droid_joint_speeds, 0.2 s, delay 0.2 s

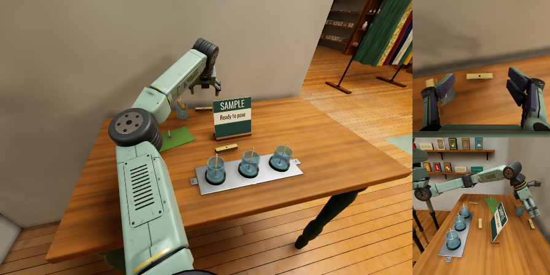R joints -20 102 78 60 105 77 -34, 986 -133 957, 58 -8 -81, -12 -99 1, 103. Torso joints 548. Base. Camera 240 -14 1289, 77 -13 -63, -17 -99 0

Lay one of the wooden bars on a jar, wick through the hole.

[-0.02, -0.13, 0.09, 0.07, 0.08, -0.12, -0.07, 0.14, 0.000, 0.000, 0.000, 0.00]
